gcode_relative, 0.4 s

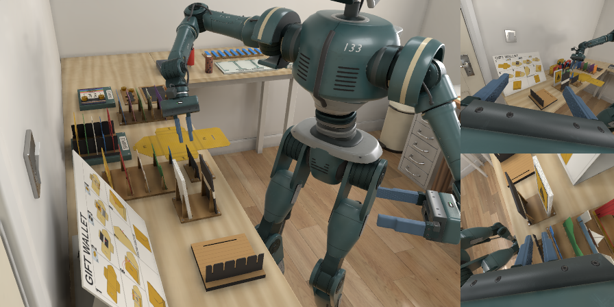R 355 -306 165, 23 47 -85, 76 -63 -14, 19. L 469 318 315, 35 -93 -7, -92 -33 -19, 110. Base. Camera 1110 450 773, -67 -52 -53, -63 77 5

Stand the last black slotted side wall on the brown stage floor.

T1 G91 G1 X-37.4 Y-20.3 Z-51.9 A0.9 B0.2 C7.4 S19.3
